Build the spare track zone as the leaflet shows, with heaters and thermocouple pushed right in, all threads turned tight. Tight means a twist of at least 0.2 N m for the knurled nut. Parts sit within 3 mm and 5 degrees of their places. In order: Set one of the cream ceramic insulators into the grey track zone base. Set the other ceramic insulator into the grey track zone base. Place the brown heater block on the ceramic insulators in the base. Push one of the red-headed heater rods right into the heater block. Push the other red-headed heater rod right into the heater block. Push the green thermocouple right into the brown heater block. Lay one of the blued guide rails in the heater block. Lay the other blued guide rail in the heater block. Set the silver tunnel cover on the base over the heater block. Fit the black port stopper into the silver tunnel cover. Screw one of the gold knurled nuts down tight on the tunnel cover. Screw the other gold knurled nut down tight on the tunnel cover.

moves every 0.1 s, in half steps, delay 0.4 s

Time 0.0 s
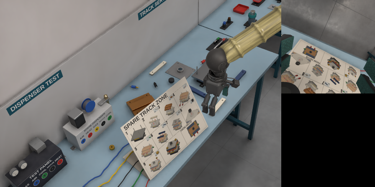C544 R549769502500600500444500417112e656664527

hold
B503500498
B512500492
B524500484
B536499476
B545499469
B553498464
R502500501 B559498460
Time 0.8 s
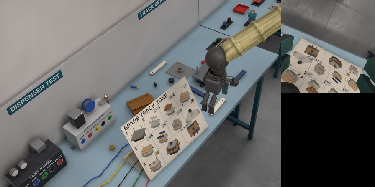C544 R548769506500600500443500418112e656664529

B562498460
B564498459
B562498458
B557498462
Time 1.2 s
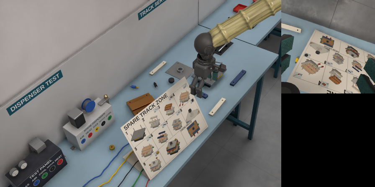C544 R540769532500600500435500424112e650664542

B550498467
B542499472
B531499480
B520499487
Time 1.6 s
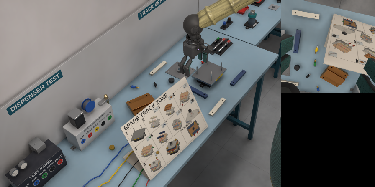C544 R533770565500600499426500432112e644664562

R501496494
hold
hold
hold
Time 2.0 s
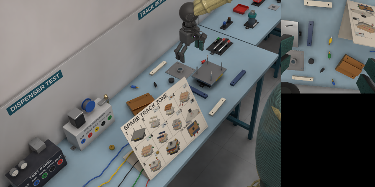C544 R532770585500600499422500438112e642664575

hold
hold
hold
hold
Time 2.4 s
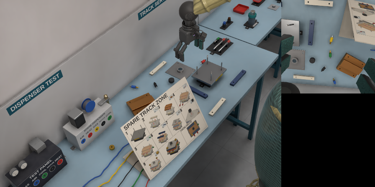C544 R531769586500600500421500438112e641664577

hold
R502502501500498500460 B500500500
R510514498500488500460
R519532496500474500460
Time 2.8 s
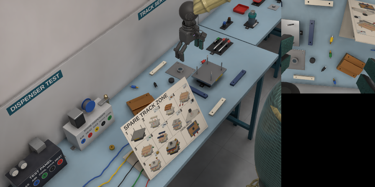C544 R531769586500600500421500438112e641664577

R531552494500458500467
R539566491500446500500
R543574491500440500500e522534558
R546576490500438500500e524540563
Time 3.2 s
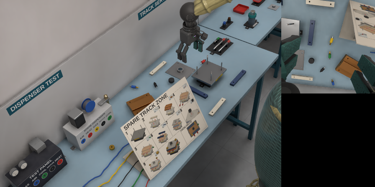C544 R533771586500600500425500433084e642664578

R548578491500438500500e522542560
R548580491500436500500e519542556
R549578489500436500500e515542555
R549580489500434500500e513544554
